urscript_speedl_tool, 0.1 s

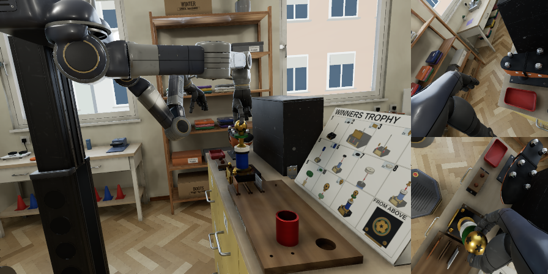R 124 141 868, 1 80 -60, -3 60 80, 40, tips 15 18 124, 24 73 126, 6 74 126, -10 42 56, -22 41 51. L -42 101 1203, 0 100 0, -64 0 -77, 96, tips 15 12 123, 21 -106 124, 4 -106 125, -13 -107 122, -28 -104 102. Base. Camera 361, -1 20 98, 100 7 0

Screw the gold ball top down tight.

speedl(in_tool([-0.007, -0.002, -0.007, 0.03, 1.30, 1.65]), a=5) # right
rq_move(188) # right
set_thumb([0.000, 0.000, 0.000]) # right
set_index([0.000, 0.000, 0.000]) # right
set_middle([0.000, 0.000, 0.000]) # right
set_ring([0.000, 0.000, 0.000]) # right
set_little([0.000, 0.000, 0.000]) # right
speedl(in_tool([0.000, 0.000, 0.000, 0.00, 0.00, 0.00]), a=5) # left
rq_move(0) # left
set_thumb([0.000, 0.000, 0.000]) # left
set_index([0.000, 0.000, 0.000]) # left
set_middle([0.000, 0.000, 0.000]) # left
set_ring([0.000, 0.000, 0.000]) # left
set_little([0.000, 0.000, 0.000]) # left
set_base([0.000, 0.000, 0.00])
